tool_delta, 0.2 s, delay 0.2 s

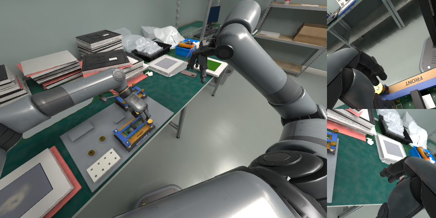R 147 261 441, 0 100 0, -29 0 96, 96, tips 17 -13 122, 29 106 123, 6 107 125, -18 107 121. L -124 460 341, 0 100 1, -89 0 46, 38, tips 16 -20 124, 26 -74 125, 6 -74 125, -13 -40 66. Base. Camera 595, 0 75 66, 100 0 0

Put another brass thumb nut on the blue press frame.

R500500500500500500500 L565572497500501457501t500500500i500500500m500499500r500499499 B500500500
